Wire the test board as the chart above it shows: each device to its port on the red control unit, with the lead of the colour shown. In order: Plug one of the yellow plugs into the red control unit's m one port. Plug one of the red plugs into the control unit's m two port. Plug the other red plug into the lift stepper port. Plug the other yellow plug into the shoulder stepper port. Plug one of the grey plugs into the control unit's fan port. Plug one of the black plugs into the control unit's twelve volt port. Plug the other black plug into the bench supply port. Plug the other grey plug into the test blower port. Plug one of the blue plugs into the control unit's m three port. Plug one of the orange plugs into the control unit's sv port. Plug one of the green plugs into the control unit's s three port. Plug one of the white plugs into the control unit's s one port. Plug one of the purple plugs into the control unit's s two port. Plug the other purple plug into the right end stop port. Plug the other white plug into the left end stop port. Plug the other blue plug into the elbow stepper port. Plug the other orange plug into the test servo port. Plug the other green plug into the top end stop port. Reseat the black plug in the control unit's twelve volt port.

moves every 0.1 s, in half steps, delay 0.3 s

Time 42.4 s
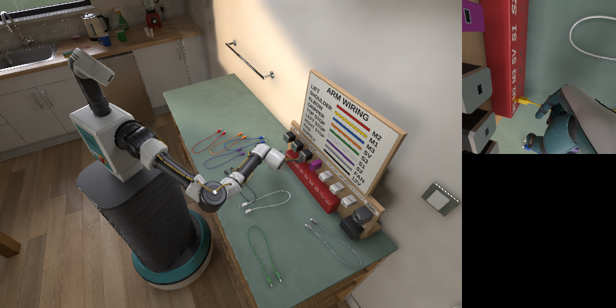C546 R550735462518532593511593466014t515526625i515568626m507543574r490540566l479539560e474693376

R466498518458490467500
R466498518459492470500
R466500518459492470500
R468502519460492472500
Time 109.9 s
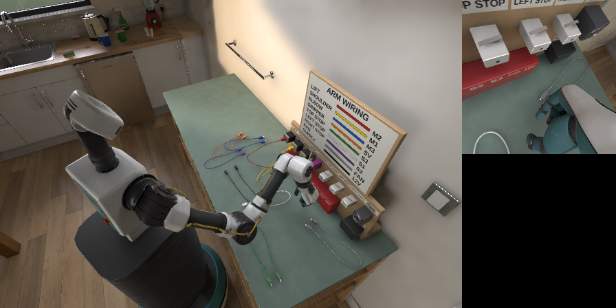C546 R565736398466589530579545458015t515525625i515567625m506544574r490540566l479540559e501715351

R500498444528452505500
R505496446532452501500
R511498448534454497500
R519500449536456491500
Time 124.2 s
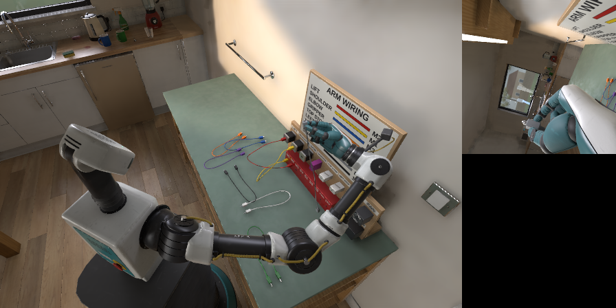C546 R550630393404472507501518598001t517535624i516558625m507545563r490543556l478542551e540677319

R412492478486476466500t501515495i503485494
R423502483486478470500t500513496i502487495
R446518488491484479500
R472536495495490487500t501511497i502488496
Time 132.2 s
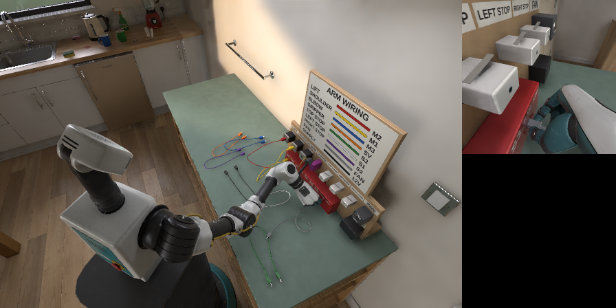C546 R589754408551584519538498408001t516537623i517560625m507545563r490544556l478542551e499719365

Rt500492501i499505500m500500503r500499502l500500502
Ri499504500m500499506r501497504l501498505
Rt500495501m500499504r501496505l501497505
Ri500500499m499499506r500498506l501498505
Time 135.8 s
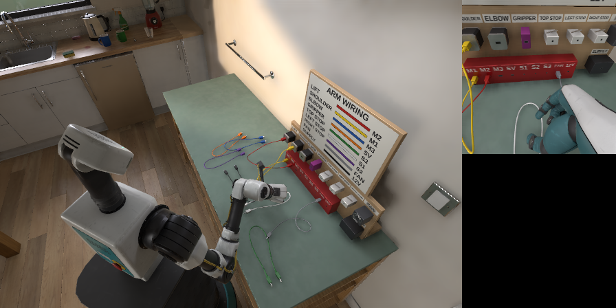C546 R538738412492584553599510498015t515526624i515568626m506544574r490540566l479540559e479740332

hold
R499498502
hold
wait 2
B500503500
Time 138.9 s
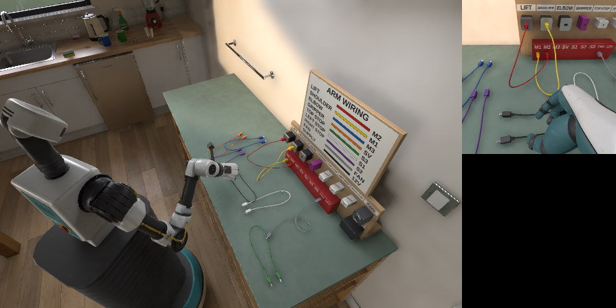C546 R490739447488583554599507511015t515526624i515568626m506544574r490540566l479540559e434738360

R516516524506482496500
R507508509
R501500503503498499500
hold
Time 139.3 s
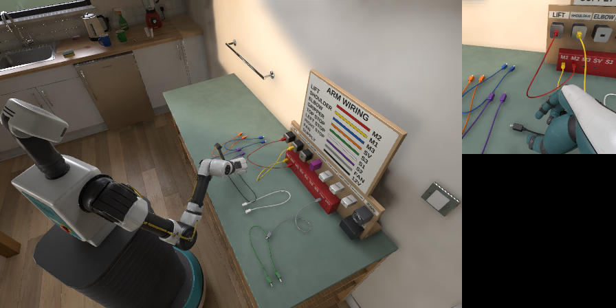C546 R497744457480582554594501533015t515526624i515568626m506544574r490540566l479540559e441735360

hold
hold
hold
R496496500
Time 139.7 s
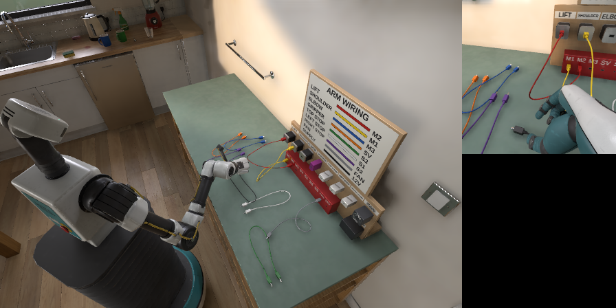C546 R497744458479581555593500536015t515526624i515568626m506544574r490540566l479540559e441735360

hold
R496496500
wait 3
R498504506
R496516514
R495532528
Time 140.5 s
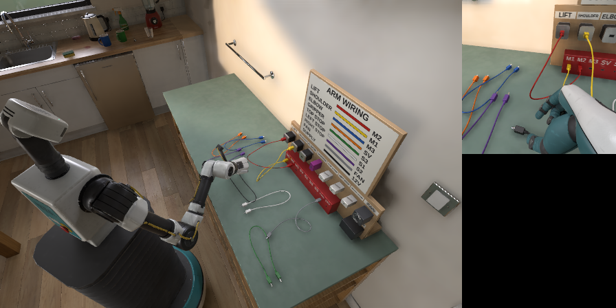C546 R497744458479581555594500535015t515526624i515568626m506544574r490540566l479540559e441735360

R494544539
R494550539
R494546530501498498500
R494540519
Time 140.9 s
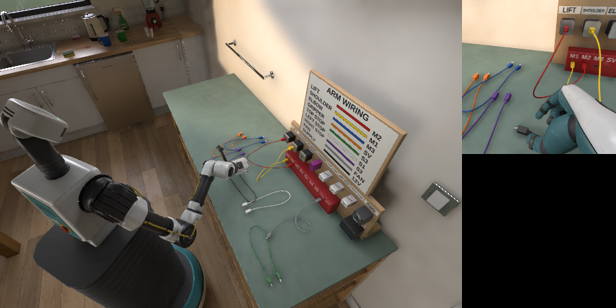C546 R497751463479581555593500536015t515526624i515568626m506544574r490540566l479540559e437736366

R496530509
R496518505
R497510501
hold
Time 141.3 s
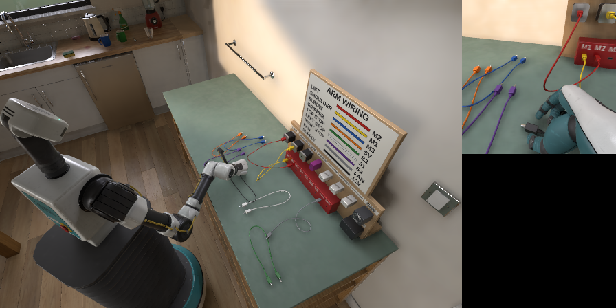C546 R496760468479581555593500537015t515526624i515568626m506544574r490540566l479540559e434736370

hold
Rt500506500i500494500
R496500500497502501500t500505500
Rt500506500i501494500
Rt500505500i501493500
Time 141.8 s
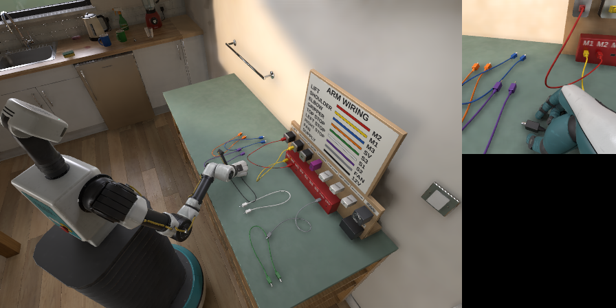C546 R496762468479581555593500536014t515526624i515567626m506544574r490540566l479540559e434736370

Rt500504500i501493500
Rt499505500i500493500
Rt499505500i500494500
Rt500511496i502487495m500500499r500500499l500500499
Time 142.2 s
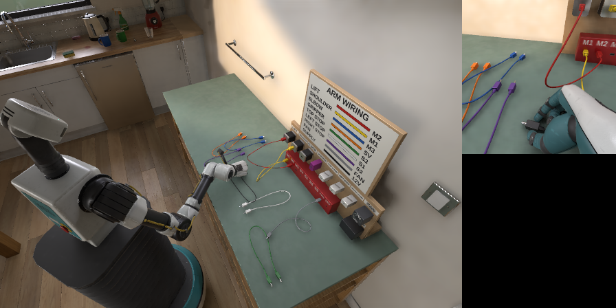C546 R496762468479581554593500536004t516532625i516559626m506544574r490540566l479540559e433736371

R498500499500500500500t502522491i505477489m500500497r500500497l500500497
Rt503531485i507469482
Ri506471484m500500497r500500497
Rt502532486i506471485m500500497r500500497l501501498
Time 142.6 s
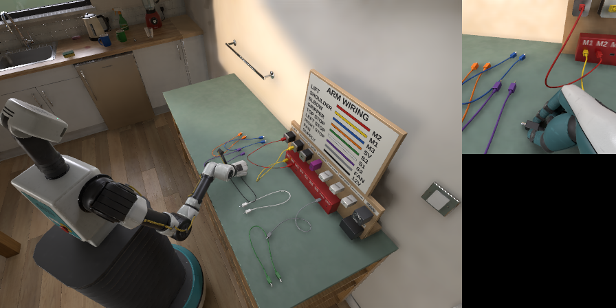C546 R496762468479581554593500536002t516533625i516556626m506544573r490540565l479540558e433736371

Rt502531487m500500497l501501498
R498494499t502531486m500500497r500500497l501501498
R498488499m500500497r500500497l500500498
R498472499t502528488i505473486m500500497l500500498
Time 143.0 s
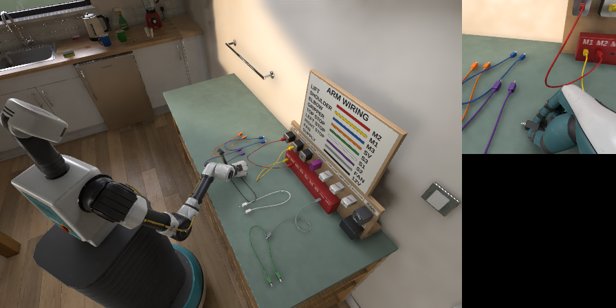C546 R496762468479581555593500536001t516534624i516555626m506544569r490540561l479540555e433736371

R497450497t502520493i504480492m500500497r500501497l500500498
R500430489503506497500t501514495i502485494m500500497l500501498
R504416476505512493500m500500497
R506412459507518490500m500501498r500501499l500501499
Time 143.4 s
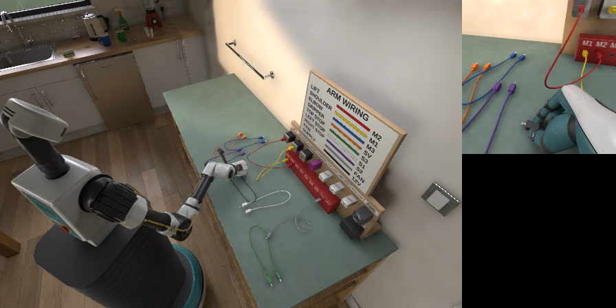C546 R496759468479581554593500536001t516534624i516556626m506544566r490540558l479541553e434736371

R511412444508526486500t501516495i503483494
R515420435509530484500t502520493i504480492r499502499
R516422431510534482500t502523492i504478490
R516426426512536481500t503526490i505475488
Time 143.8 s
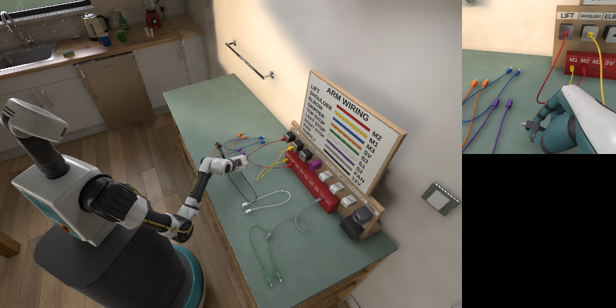C546 R498740461492580560597493523002t515534624i516556626m506545563r490542556l478542551e435737366

R516430426512536481500t503528488i505472486
R517432425511536479500t504531486i506470484
R517432423511538479500i506470484
R519436423513540479500
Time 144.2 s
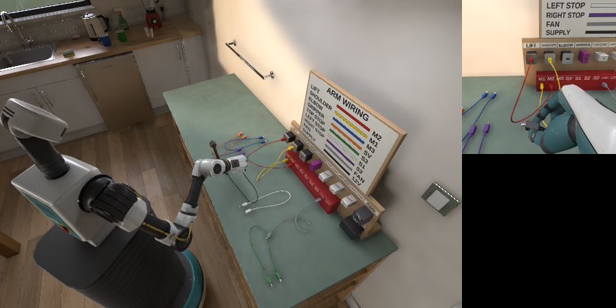C546 R502727448514575564598481501001t515534624i516556626m506545563r490543556l478542551e434738357

R520438422513542479500
R521442420512542477500
R522444418512542477500
R522448418512544477500
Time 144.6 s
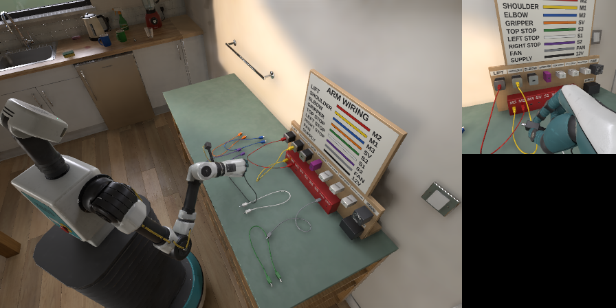C546 R507713432542566563591468473001t516534624i516556626m506545563r490543556l478542551e435738350

R523450419514544478500
R521450429513538479500
R517442444510532482500
R509430463505522487500
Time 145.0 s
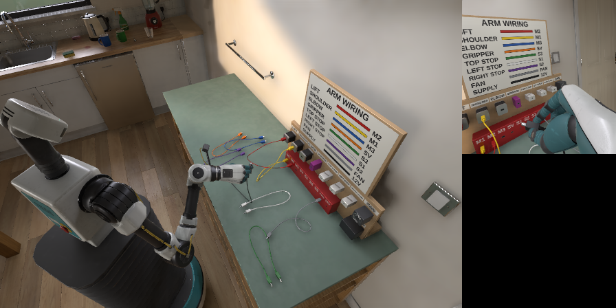C546 R512702414569552551572459445001t516534624i516556626m506545563r490543556l478542551e441735342

R503416484502512494500
R500406496t504528488i506473486
R499400502t503520493i504481492l500500499
R499404502t502514495i502486494
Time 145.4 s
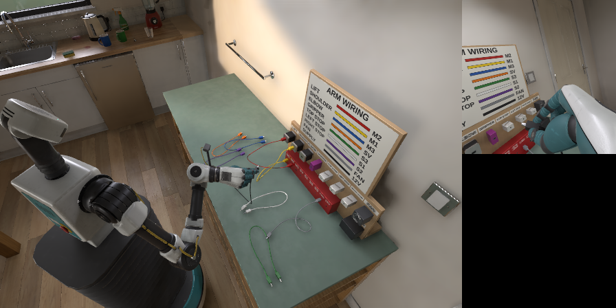C546 R516689403582541540556455430001t516534624i516556626m506545563r490543556l478542551e450730342

R497400501i500485494
R496402500t504514495i496485493
R496404500i502484494
R497408501
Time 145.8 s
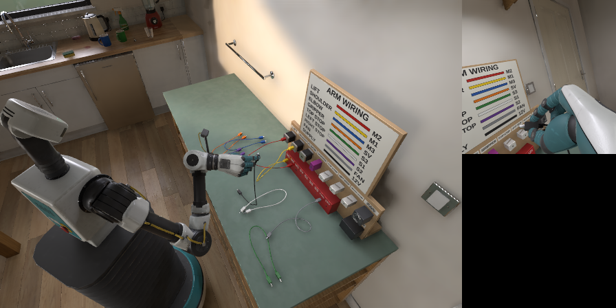C546 R516669403583541539555456429001t514535624i520556626m506545563r490543556l478542550e459724356

R497408501
R496410500
R494408500
R496414500
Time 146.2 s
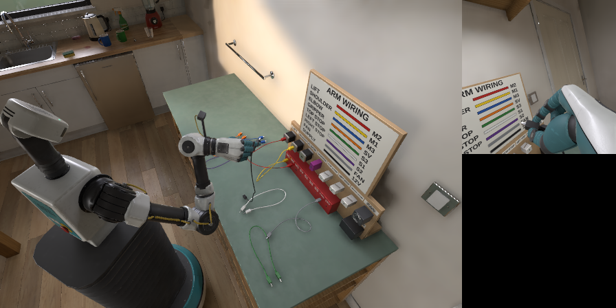C546 R516648403582541539555456430002t517534624i518557626m506545563r490543556l478542550e465715375

R496418500
R496434498
R496452498
R496472498
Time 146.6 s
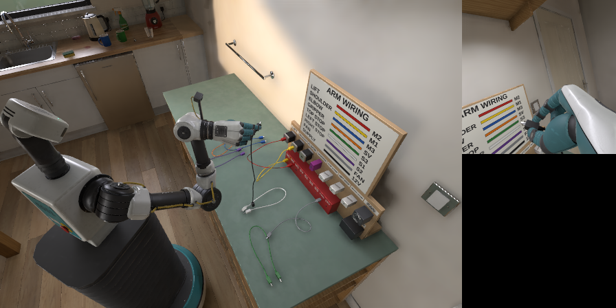C546 R516631403582541539555456430002t517534624i518557626m506545563r490543556l478542550e467701392

hold
hold
hold
hold
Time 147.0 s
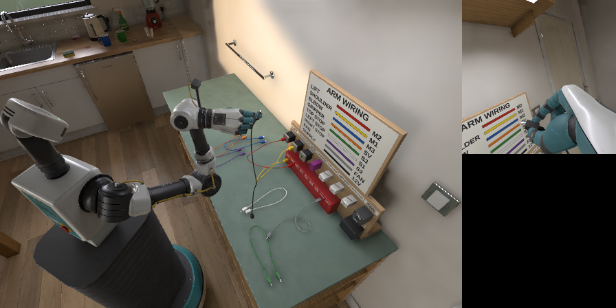C546 R516625403583541539555455430002t517534624i518557626m506545563r490543556l478542550e467695397

hold
hold
hold
hold
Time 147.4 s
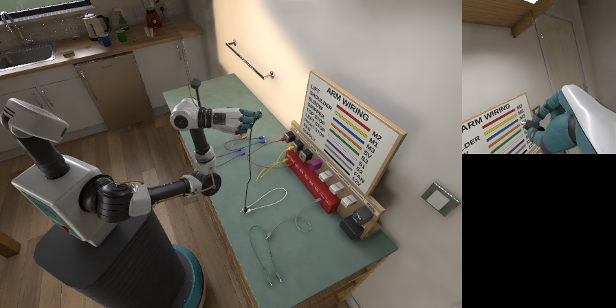C546 R516625403583541539555455429002t517534624i518557626m506545563r490543556l478542550e467695397

hold
hold
hold
hold
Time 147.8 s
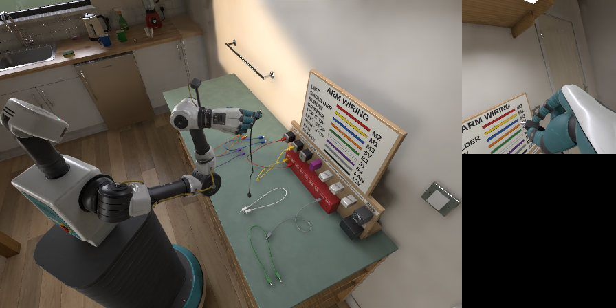C546 R516625403583541539555455429002t517534624i518557626m506545563r490543556l478542550e467695397

hold
hold
hold
hold
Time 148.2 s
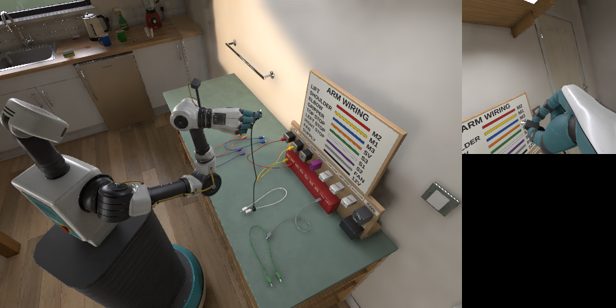C546 R516625403583541539555455429002t517534624i518557626m506545563r490543556l478542550e467695397

hold
hold
hold
hold
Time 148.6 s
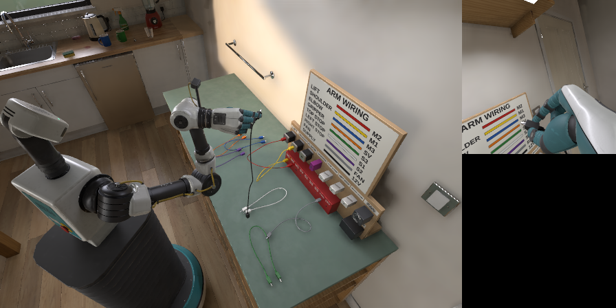C546 R516625403583541539555455429002t517534624i518557626m506545563r490543556l478542550e467695397

hold
hold
hold
hold
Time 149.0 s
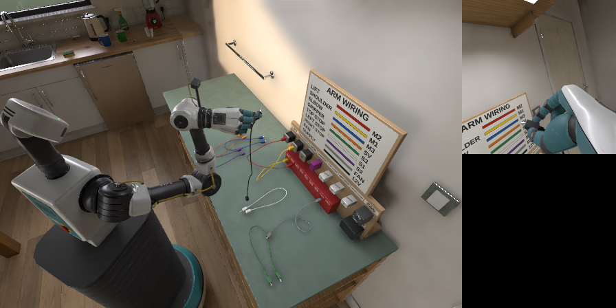C546 R516625403583541539555455429002t517534624i518557626m506545563r490543556l478542550e467695397

hold
hold
Rt502514496i501484494
hold
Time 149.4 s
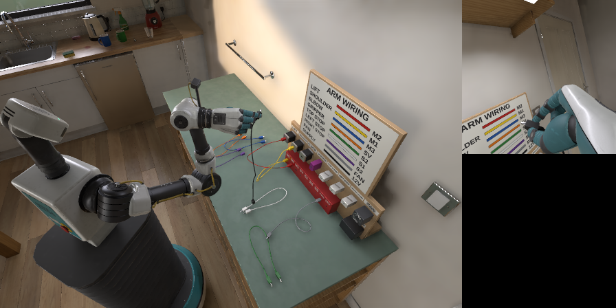C546 R516625403583541539555455429002t517534624i518557626m506545563r490543556l478542550e467695397

hold
hold
hold
hold
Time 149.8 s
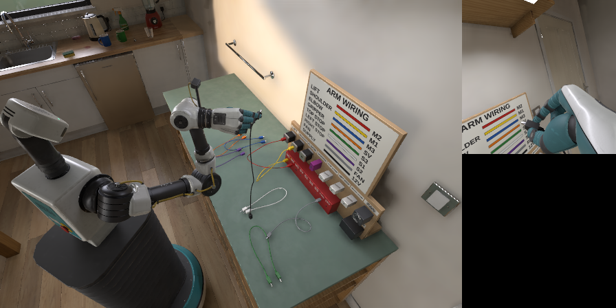C546 R516625403583541539555455429002t518534624i516556626m506545563r490543556l478542550e467695397

R489496495
R480496491
R465496485
R454496481
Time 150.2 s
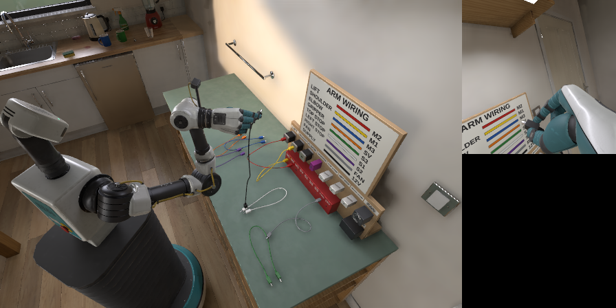C546 R516625403583541539555455429002t518534624i516556626m506545563r490543556l478542550e467695397

R448496478
R450496479
R461496484
R474496489
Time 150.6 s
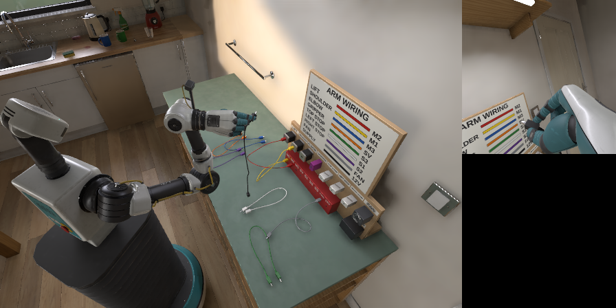C546 R509625400583541539555455429002t518534624i516556626m506545563r490543556l478542550e463695402

R485498494t500515495
hold
R496496498
hold
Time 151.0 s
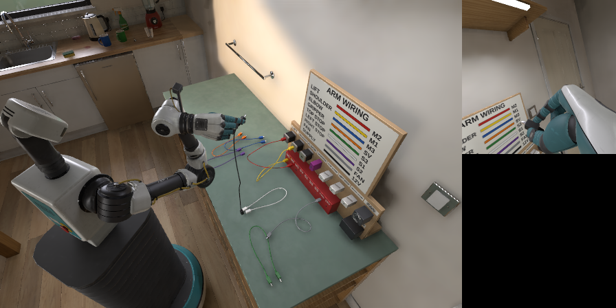C546 R503625397583541539555455430002t518534624i516556626m506545563r490543556l478542550e460694406

hold
hold
hold
hold
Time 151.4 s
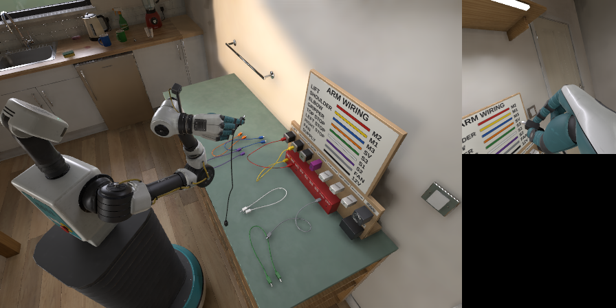C546 R503625397583541539555455429002t517534624i516556626m506545563r490543556l478542550e460694406

R494494498
hold
hold
hold
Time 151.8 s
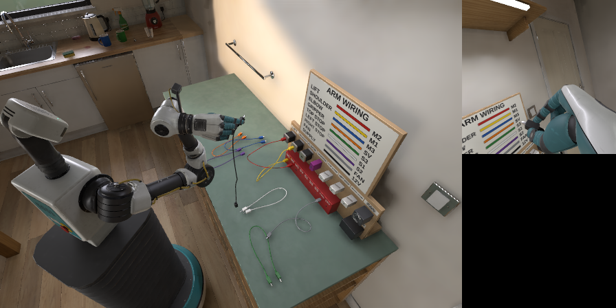C546 R502625397583541539555455429002t517534624i516556626m506545563r490543556l478542550e460694406

Rt499515495
B506499500
B516499500
B527498500
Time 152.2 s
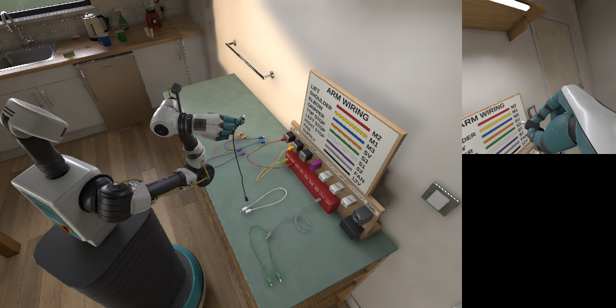C546 R502625397583541539555455429002t517534624i516556626m506545563r490543556l478542550e460693406

B534498500
B537498501
B537498501
B532498500
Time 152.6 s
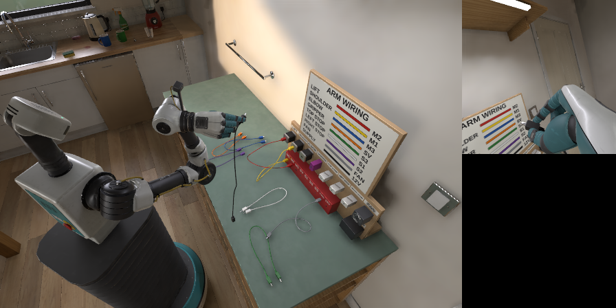C546 R506624402583540539555456429002t516534624i516556626m506545563r490543556l478542550e465694415

B523498500
B512499500
hold
hold
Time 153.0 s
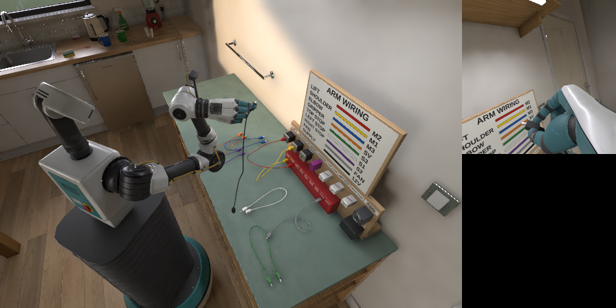C546 R514625418583541539555455430002t516534624i516556626m506545563r490543556l478542550e472693427

R494496500
hold
hold
hold
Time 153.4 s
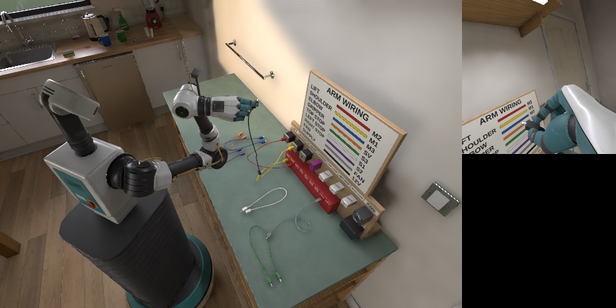C546 R514624417583540539555456429002t516534624i516556626m506545563r490543556l478542550e472693428

hold
hold
R494496498
hold
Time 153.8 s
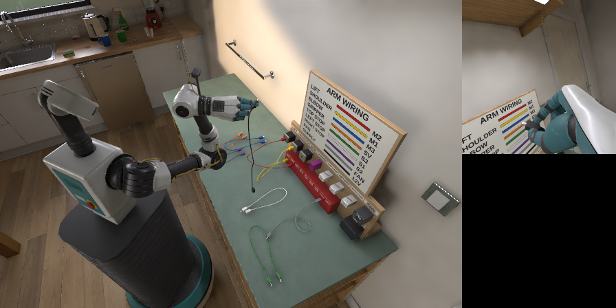C546 R515625419583541539555455430002t516534624i516556626m506545563r490543556l478542550e472694428

hold
hold
hold
R491496505506498500500
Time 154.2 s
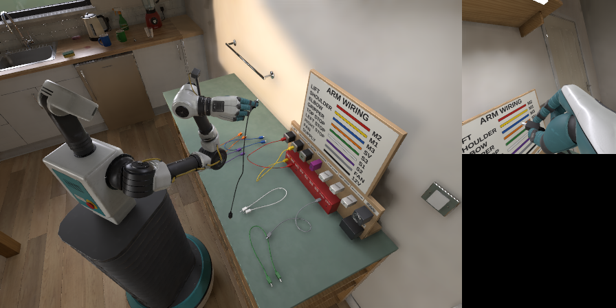C546 R515625418583541539555455430002t516534624i516556626m506545563r490543556l478542550e472694428

R483496515516498504500
R474496530531494509500
R467498542543492512500
R461500551551490513500
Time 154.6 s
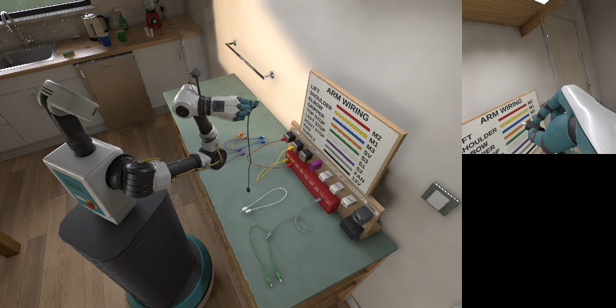C546 R514625419582540541556458429002t516534624i516556626m506545563r490543556l478542550e470693430

R458500554557490513500
R462506549553492514500
R470516541545492512500t502514496
R483532525531494509500
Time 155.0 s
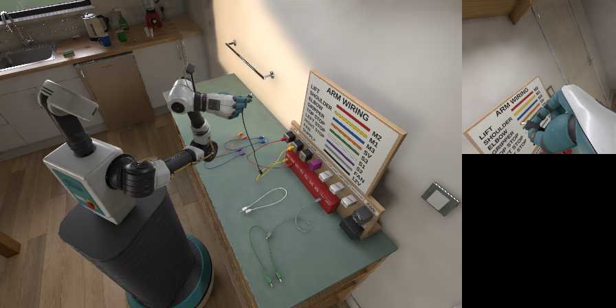C546 R507625431576528559563491423002t516534624i516556626m506545563r490543556l478542550e456690441

R495548511518496503500
R504558500
R507564494
R508564490
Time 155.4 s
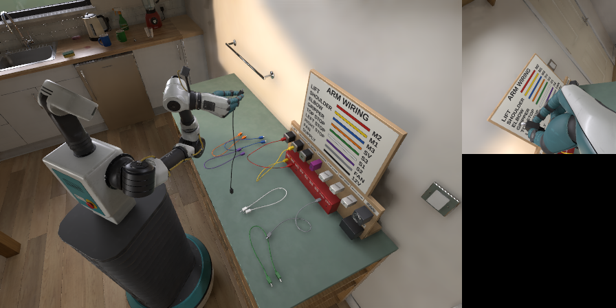C546 R503630437572518567566512426002t516534624i516556626m506545563r490543556l478542550e448697442

R508566492
R512566497499500502500
R522568500498502506500
R537568511493506510500
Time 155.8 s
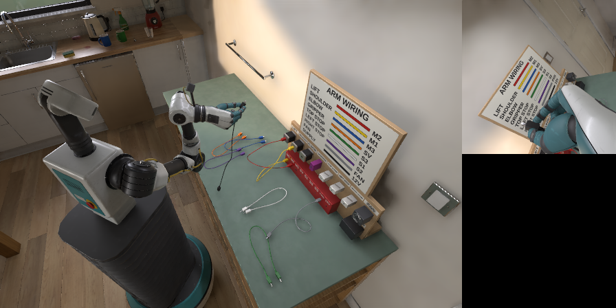C546 R506644436572516568566513426002t516534624i516556626m506545563r490543556l478542550e447713431

R552574520488508512500
R565578525485508515500
R571584523483508519500
R571586517485510520500t502518494i504481492l501500501
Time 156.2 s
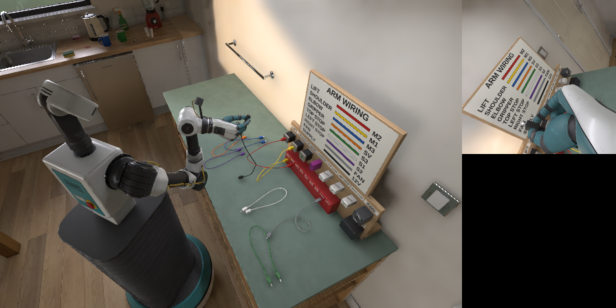C546 R512659437573522565564514424002t516534624i516556626m506545563r490543556l478542550e452724415

R569588507486510518500t502521492i504478490
R568592498485508515500t503524491i503475488
R567592489487508516500t505526489i499473486
R565590480487508516500t508529487i503470484
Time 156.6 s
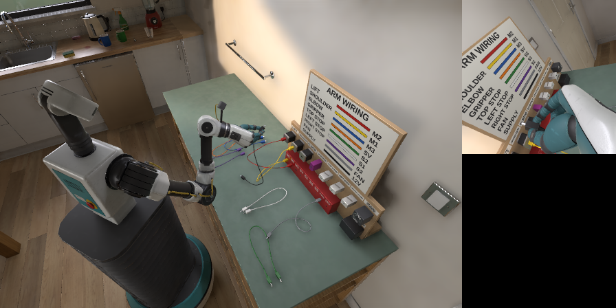C546 R527678441573538557557514419001t516534624i522556626m506545563r490543556l478542551e461727399

R564588473487508516500t508531486
R563588464487508516500
R562584457487508514500
R563582448487508514500
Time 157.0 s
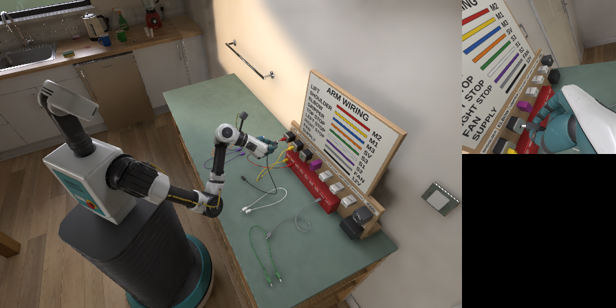C546 R542698438571551549550512415001t515534624i516555626m506545563r490543556l478542551e468726384

R560578445487506514500
R560574436487508516500
R558570429487508516500
R558562425487508514500
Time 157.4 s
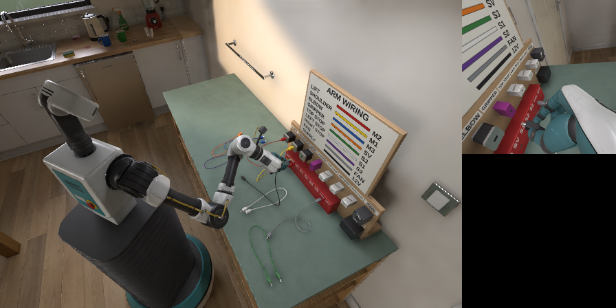C546 R557719426566564539544509411001t517534624i516556626m506545563r490543556l478542551e474722371

R557558417487508514500
R556548413487508514500
R554544414487506514500
R552546429489506511500
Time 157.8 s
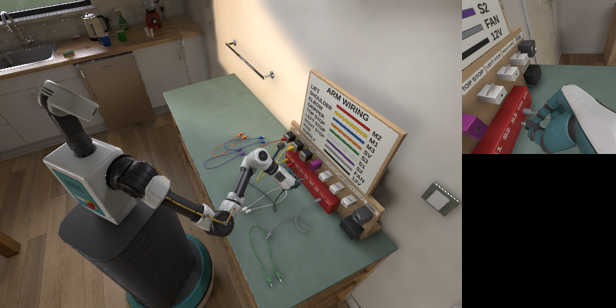C546 R568732412561573530538506408001t517534624i516556626m506545563r490543556l478542551e479715360

R547550450492504508500
R541550476496504505500
R533542499497502503500
R519530510
